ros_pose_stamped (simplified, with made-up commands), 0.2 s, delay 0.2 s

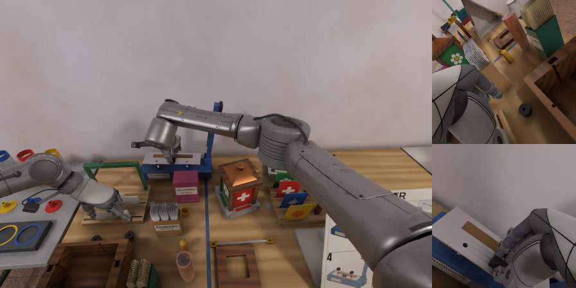R 719 114 112, 0 0 -100, 100 -9 0, 7, tips 17 39 134, 26 62 135, 6 62 135, -11 47 60. L 495 288 92, 0 0 -100, 13 99 0, 71, tips 9 10 133, 17 -108 136, 6 -47 81, -11 -43 71. Base. Head -6 40. Camera 142 -5 669, 76 -8 -65, -10 -100 0
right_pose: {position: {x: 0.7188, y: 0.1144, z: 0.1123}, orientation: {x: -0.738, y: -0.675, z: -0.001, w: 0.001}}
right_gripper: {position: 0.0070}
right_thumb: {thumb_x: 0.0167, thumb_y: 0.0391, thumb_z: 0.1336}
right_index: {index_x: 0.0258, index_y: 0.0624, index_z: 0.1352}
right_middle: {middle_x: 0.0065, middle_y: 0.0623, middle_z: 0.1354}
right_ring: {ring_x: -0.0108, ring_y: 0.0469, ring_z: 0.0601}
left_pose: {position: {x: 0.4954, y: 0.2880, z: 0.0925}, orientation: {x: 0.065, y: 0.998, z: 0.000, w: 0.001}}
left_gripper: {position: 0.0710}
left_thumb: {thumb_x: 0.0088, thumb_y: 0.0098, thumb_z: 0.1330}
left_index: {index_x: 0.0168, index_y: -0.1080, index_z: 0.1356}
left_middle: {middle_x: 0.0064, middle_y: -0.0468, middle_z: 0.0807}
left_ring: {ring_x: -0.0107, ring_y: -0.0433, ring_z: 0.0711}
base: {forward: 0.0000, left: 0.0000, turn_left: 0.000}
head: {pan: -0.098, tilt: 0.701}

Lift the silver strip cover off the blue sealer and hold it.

right_pose: {position: {x: 0.7031, y: 0.1042, z: 0.2022}, orientation: {x: -0.738, y: -0.675, z: -0.001, w: 0.001}}
right_gripper: {position: 0.0000}
right_thumb: {thumb_x: 0.0167, thumb_y: 0.0542, thumb_z: 0.1286}
right_index: {index_x: 0.0236, index_y: 0.0544, index_z: 0.1323}
right_middle: {middle_x: 0.0057, middle_y: 0.0544, middle_z: 0.1312}
left_pose: {position: {x: 0.4951, y: 0.2877, z: 0.0928}, orientation: {x: 0.065, y: 0.998, z: 0.001, w: 0.002}}
left_gripper: {position: 0.0717}
left_thumb: {thumb_x: 0.0086, thumb_y: 0.0099, thumb_z: 0.1330}
left_index: {index_x: 0.0165, index_y: -0.1117, index_z: 0.1346}
left_middle: {middle_x: 0.0069, middle_y: -0.0470, middle_z: 0.0811}
base: {forward: -0.0001, left: 0.0000, turn_left: 0.000}
